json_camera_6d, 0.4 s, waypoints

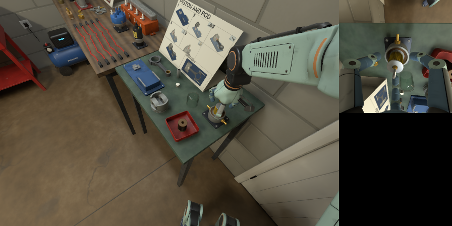R 209 -25 618, 4 46 89, -100 9 0, 72, tips 0 -44 147, 38 22 147, -38 22 147. Base. Camera 580, 0 -56 -83
{"arm": {"position": [0.209, -0.025, 0.618], "rotation": [0.081, 0.884, -0.461, -0.996, 0.090, -0.003], "gripper": 0.072, "thumb": [0.000, -0.044, 0.147], "index": [0.038, 0.022, 0.147], "middle": [-0.038, 0.022, 0.147]}, "base": [0.000, 0.000, 0.000]}

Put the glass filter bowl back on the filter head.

{"arm": {"position": [0.179, -0.068, 0.593], "rotation": [0.191, 0.824, -0.534, -0.982, 0.163, -0.099], "gripper": 0.073, "thumb": [0.000, -0.044, 0.146], "index": [0.038, 0.022, 0.147], "middle": [-0.038, 0.022, 0.147]}, "base": [0.000, 0.000, 0.000]}
